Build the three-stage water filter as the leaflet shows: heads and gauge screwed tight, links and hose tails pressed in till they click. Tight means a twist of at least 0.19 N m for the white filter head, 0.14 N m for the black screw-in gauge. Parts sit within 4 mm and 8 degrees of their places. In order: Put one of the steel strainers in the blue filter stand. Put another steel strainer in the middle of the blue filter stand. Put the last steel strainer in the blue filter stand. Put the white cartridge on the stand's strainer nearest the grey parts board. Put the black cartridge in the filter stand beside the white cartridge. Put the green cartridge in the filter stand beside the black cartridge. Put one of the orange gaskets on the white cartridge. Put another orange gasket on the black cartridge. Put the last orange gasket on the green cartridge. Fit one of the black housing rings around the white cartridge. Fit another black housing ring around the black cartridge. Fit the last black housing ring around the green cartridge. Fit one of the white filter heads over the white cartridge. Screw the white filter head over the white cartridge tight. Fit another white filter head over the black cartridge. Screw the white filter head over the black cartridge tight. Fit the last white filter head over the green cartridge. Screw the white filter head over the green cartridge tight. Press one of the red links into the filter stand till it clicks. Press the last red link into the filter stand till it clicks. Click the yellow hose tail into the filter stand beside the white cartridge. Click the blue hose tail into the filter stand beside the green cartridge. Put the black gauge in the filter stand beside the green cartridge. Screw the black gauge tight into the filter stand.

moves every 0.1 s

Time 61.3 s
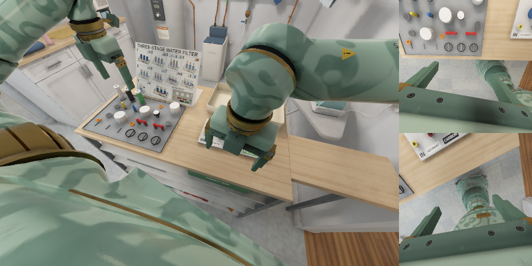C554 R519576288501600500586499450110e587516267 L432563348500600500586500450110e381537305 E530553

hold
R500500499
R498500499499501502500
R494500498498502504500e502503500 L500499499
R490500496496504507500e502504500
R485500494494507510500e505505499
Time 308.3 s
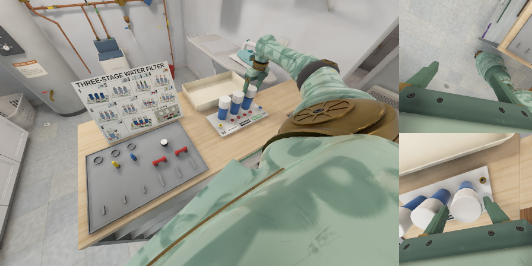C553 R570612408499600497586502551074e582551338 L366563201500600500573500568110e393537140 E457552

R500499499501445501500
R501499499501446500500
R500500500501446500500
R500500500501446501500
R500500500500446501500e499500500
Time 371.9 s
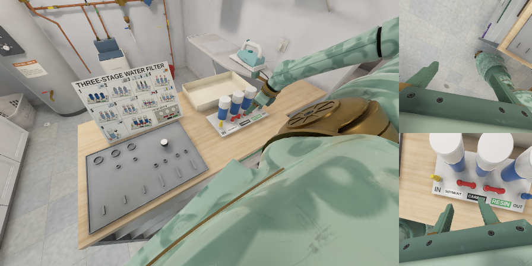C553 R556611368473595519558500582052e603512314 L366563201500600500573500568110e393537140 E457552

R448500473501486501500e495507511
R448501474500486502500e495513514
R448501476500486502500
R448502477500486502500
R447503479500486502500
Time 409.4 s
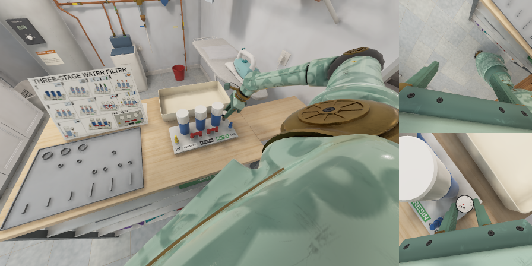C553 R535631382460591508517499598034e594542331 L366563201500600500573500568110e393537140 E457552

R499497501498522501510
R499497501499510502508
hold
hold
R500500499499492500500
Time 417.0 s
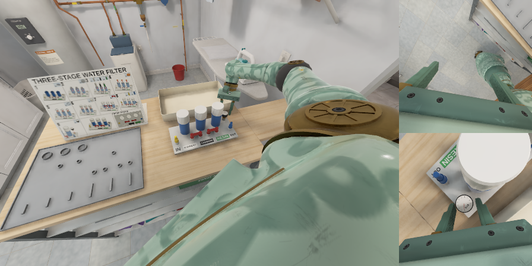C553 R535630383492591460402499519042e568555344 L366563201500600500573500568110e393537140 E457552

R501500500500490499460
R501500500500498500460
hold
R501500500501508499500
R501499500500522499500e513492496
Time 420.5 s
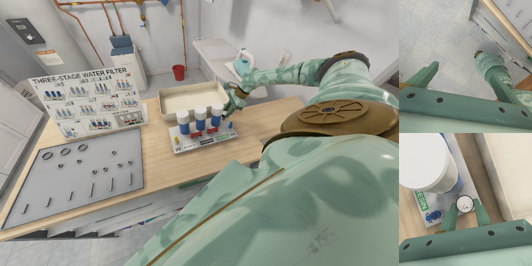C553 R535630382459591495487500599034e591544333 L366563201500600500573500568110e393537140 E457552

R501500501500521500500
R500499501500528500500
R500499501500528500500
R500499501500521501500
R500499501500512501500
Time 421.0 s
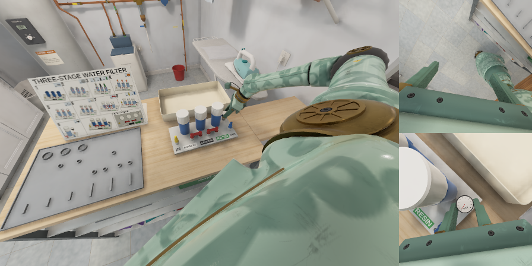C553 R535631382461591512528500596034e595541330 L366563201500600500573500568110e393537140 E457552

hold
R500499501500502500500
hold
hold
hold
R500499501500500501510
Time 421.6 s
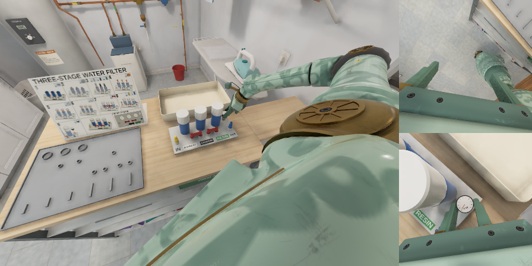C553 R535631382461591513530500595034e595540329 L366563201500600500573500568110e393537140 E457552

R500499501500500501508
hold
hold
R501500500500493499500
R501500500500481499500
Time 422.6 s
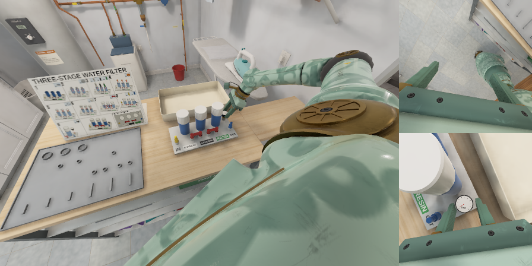C553 R535631382459591496491500600042e592544332 L366563201500600500573500568110e393537140 E457552

R500499500500500500460
R500499501500501500465
hold
R500499501500504500500
R500499501500510500500
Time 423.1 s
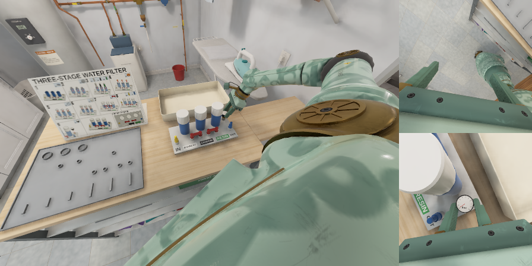C553 R535631382459591497495500600034e592544332 L366563201500600500573500568110e393537140 E457552

R500499501500517500500
R500499501500523500500
R500499501500523500500
R500499501500518501500
R500499501500511501500
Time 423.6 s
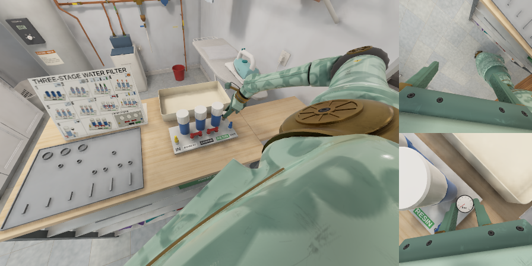C553 R535631382461591512529500596034e595541330 L366563201500600500573500568110e393537140 E457552

hold
hold
hold
R500499501500500500510
R500499501500500500508
hold
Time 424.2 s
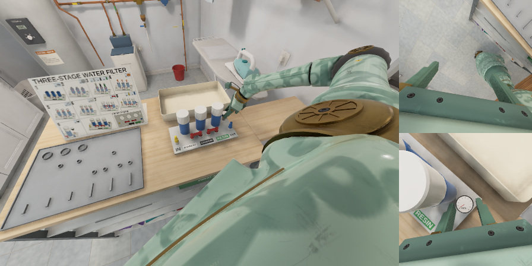C553 R535630382461591513530500595042e595540329 L366563201500600500573500568110e393537140 E457552

hold
R500500500500494500500
R500500500500484500500
R500500500500472500500
R500500500500462500500
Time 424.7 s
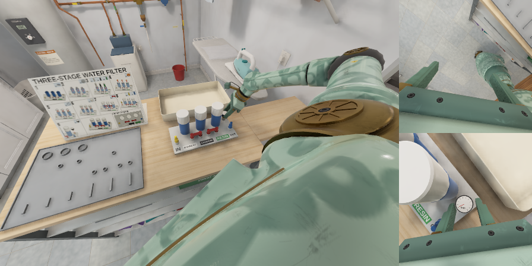C553 R535631382459591504509500600042e593542331 L366563201500600500573500568110e393537140 E457552

R500500501500457500500
R500500501500455500500
R500500500501460500500
R500500500501471500500
R501501500500483500500
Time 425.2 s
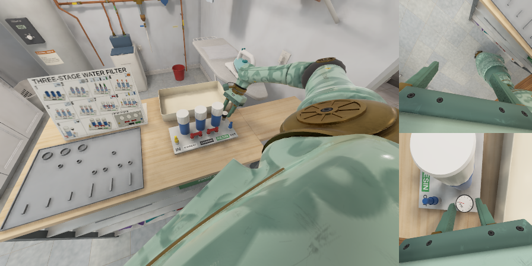C553 R535630383466591476441500581042e584550337 L366563201500600500573500568110e393537140 E457552

R500500500
R500500500500499499460
R500499500500500499460
R500500499500500500460
hold
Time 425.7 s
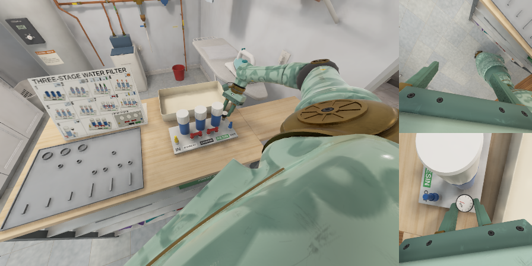C553 R535631383468591474436500577034e582551338 L366563201500600500573500568110e393537140 E457552

R500499500500505500500
R500499500500513500500
R500499499500521500500
R500499499500528500500
R500499500500532500500
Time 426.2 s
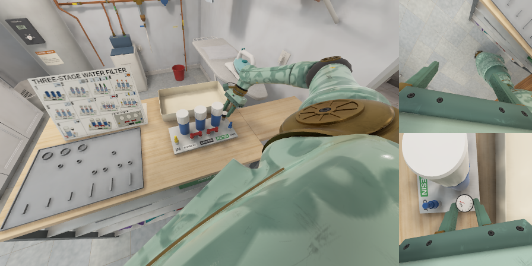C553 R535631383462591484461500592034e587548335 L366563201500600500573500568110e393537140 E457552

R499499500499534500500
R499499500499534500500
R499498500499533501500
R499498500499529501500
R499498501499522501500
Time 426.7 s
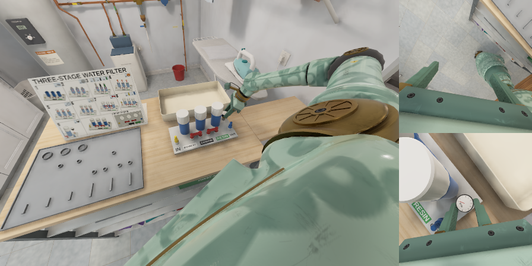C553 R535631382460591508519499598034e594541330 L366563201500600500573500568110e393537140 E457552

R498498501499513501500
R498498501499506501500
hold
hold
R499498501499501501510
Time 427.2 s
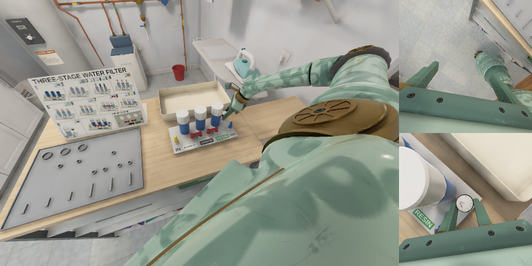C553 R535631382462591513530499595034e595540329 L366563201500600500573500568110e393537140 E457552

R499498501499501501508
hold
R500500500
R500500500500498500500
R501500500500489500500
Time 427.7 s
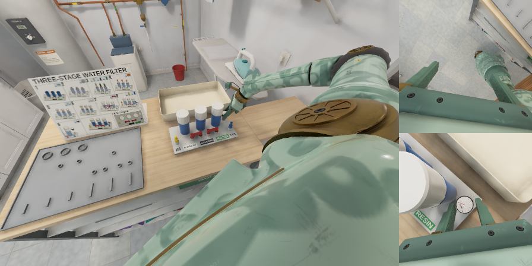C553 R535631382461591512530500595042e595540329 L366563201500600500573500568110e393537140 E457552

R501500500500478500500
R500500501500466500500
R500501501501459500500
R500501501501455500500e479516514
R500500500500456500500
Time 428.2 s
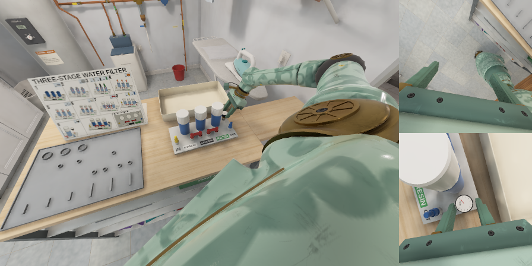C553 R535631383461591487469500595042e589547334 L366563201500600500573500568110e393537140 E457552

R499499500500466500500
R500501499500477499500
R500500500501488499500
R501500500501496500460
R501500500500500500460
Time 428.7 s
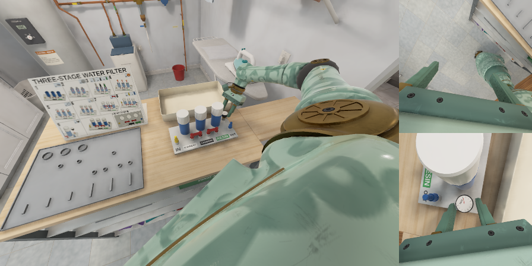C553 R535631383468591474436499577042e582551338 L366563201500600500573500568110e393538140 E457552

R501500500500501500460
R500500500500501500490
R500500500500502499490
R500500500500509500490
R500500500499517500500
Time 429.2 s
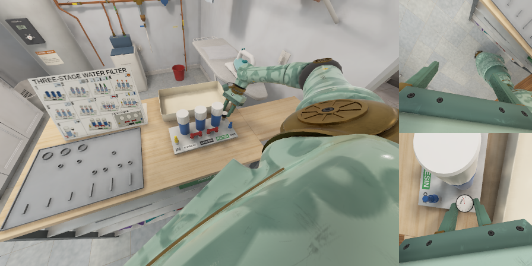C553 R535631383466591477442499582034e583550338 L366563201500600500573500568110e393538140 E457552

R500500500499526500500
R500499500500532500500
R500499500499536500500
R500499500499536500500
R500498500499535500500
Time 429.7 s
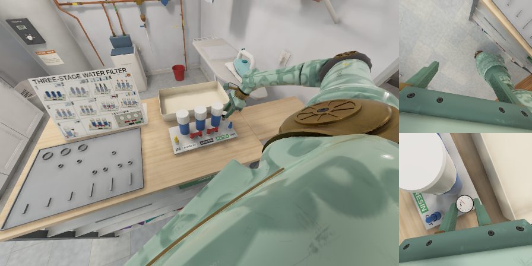C553 R535631382459591499496499600035e591544333 L366563201500600500573500568110e393538140 E457552

R500498500499534501500
R500498501499527501500
R500498501499518501500
R500498501499510501500
hold
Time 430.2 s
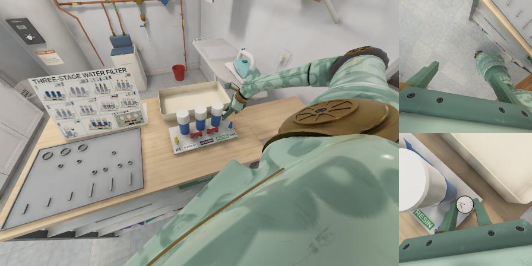C553 R535631382461591512529500596034e595541330 L366563201500600500573500568110e393537140 E457552

hold
R501498501500502500510
R501498501500502500509
hold
hold
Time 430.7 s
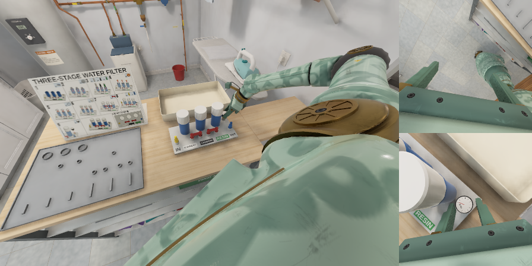C553 R535631383461591512530500595043e595540330 L366563201500600500573500568110e393537140 E457552

hold
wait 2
R500491499
R502483499500500499500
R512480496500500497500
R522481490499500495500
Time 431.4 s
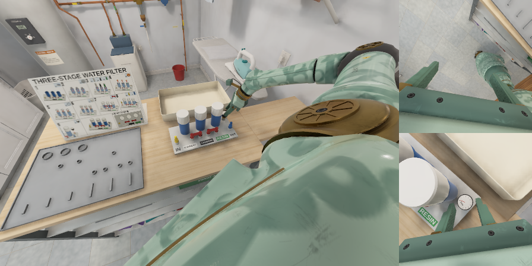C553 R537625382463592512531500595043e597537327 L366563201500600500573500568110e393538140 E457552

R527476485497500493500e516484483
R525469481496500491500e515482481
R515464479497500489500e512482483
R504462477496499489500e507487489
R491462478496499489500
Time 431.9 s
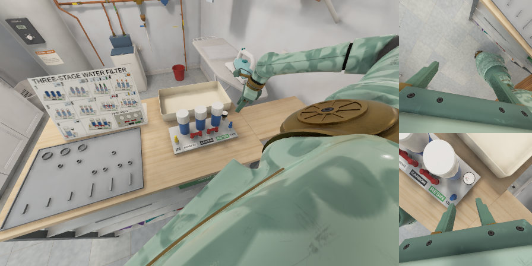C553 R546609372478597508531500595043e604528319 L366563201500600500573500568110e393537140 E457552

R483466479496500490500
R480479483497500492500
R482490488498500494500
R489497493
hold
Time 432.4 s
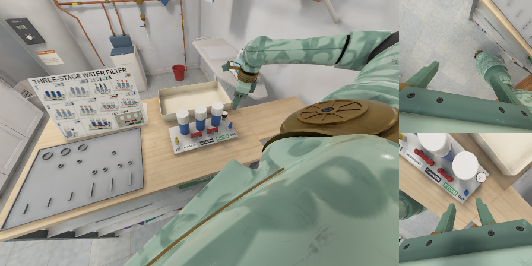C553 R538599364491599504531499595043e602529322 L366563201500600500573500568110e393537140 E457552

hold
hold
hold
hold
hold
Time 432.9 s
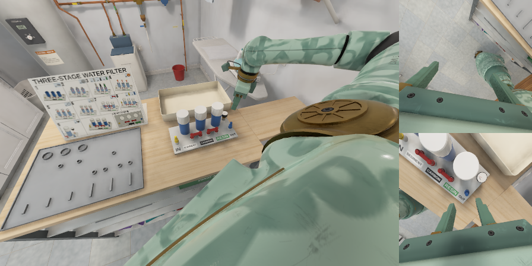C553 R538599364490599504531500595043e602529322 L366563201500600500573500568110e393538140 E457552

hold
hold
hold
hold
hold
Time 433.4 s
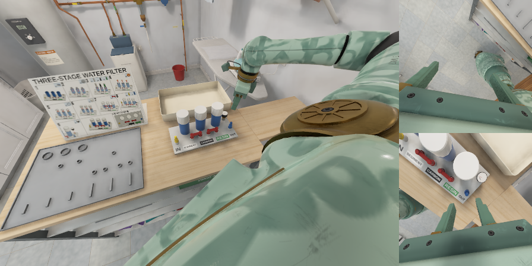C553 R538599364490599504531500595043e601529322 L366563201500600500573500568110e393538140 E457552

done
